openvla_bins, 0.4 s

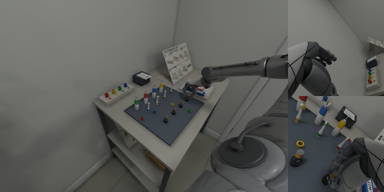R 312 -2 821, -4 78 63, -71 -46 53, 13, tips 16 35 134, 25 64 135, 7 65 135, -11 43 72. L -461 8 285, 21 22 95, -29 95 -16, 104, tips 9 10 133, 25 -112 135, 6 -113 135, -11 -113 131. Base. Head -32 37. Camera 549, 0 -80 -61

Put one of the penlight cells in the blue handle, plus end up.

128 126 127 128 128 128 0 128 129 128 128 124 128 128 124 128 128 128 128 128 128 128 128 128 128 255 128 128 128 128 128 128 128 128 128 128 128 128 128 128 128 128 128
